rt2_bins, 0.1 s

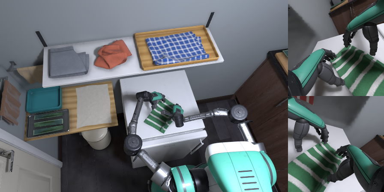R 512 88 77, 14 13 -98, 84 -54 5, 84, tips 15 -3 125, 21 96 125, 4 96 125, -13 96 122, -27 95 107. L 594 162 76, -15 -12 -98, -44 90 -5, 83, tips 15 2 125, 21 -96 126, 4 -96 126, -12 -97 122, -27 -94 107. Base. Camera 19 432 1360, 45 -13 -88, -19 -98 4

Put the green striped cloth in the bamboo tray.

0 128 128 125 128 127 126 33 128 128 128 128 128 128 128 128 128 128 128 128 128 128 128 128 128 125 127 129 127 32 128 128 128 128 128 128 128 128 128 128 128 128 128 128 128 128 128 128
